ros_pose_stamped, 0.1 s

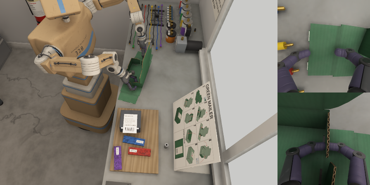R 515 -93 2, 67 6 -74, 8 -100 -1, 0, tips 0 -3 127, 0 13 127. L 485 195 8, 25 -14 -96, 16 -97 18, 50, tips 0 31 131, 0 -36 132. Base. Camera 738 -817 1101, -15 52 -84, 95 30 2
right_pose: {position: {x: 0.5145, y: -0.0933, z: 0.0024}, orientation: {x: -0.932, y: -0.034, z: -0.359, w: 0.017}}
right_gripper: {position: 0.0000}
right_thumb: {thumb_x: 0.0000, thumb_y: -0.0027, thumb_z: 0.1270}
right_index: {index_x: 0.0000, index_y: 0.0125, index_z: 0.1274}
left_pose: {position: {x: 0.4846, y: 0.1952, z: 0.0075}, orientation: {x: 0.985, y: 0.092, z: 0.117, w: 0.082}}
left_gripper: {position: 0.0504}
left_thumb: {thumb_x: 0.0000, thumb_y: 0.0308, thumb_z: 0.1308}
left_index: {index_x: 0.0000, index_y: -0.0362, index_z: 0.1318}
base: {forward: 0.0000, left: 0.0000, turn_left: 0.000}

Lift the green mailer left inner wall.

right_pose: {position: {x: 0.5132, y: -0.0930, z: -0.0078}, orientation: {x: -0.933, y: -0.034, z: -0.358, w: 0.018}}
right_thumb: {thumb_x: 0.0000, thumb_y: 0.0067, thumb_z: 0.1206}
right_index: {index_x: 0.0000, index_y: -0.0042, index_z: 0.1190}
left_pose: {position: {x: 0.4820, y: 0.1797, z: 0.0250}, orientation: {x: 0.983, y: 0.011, z: 0.121, w: 0.139}}
left_gripper: {position: 0.0345}
left_thumb: {thumb_x: 0.0000, thumb_y: 0.0296, thumb_z: 0.1311}
left_index: {index_x: 0.0000, index_y: -0.0212, index_z: 0.1285}
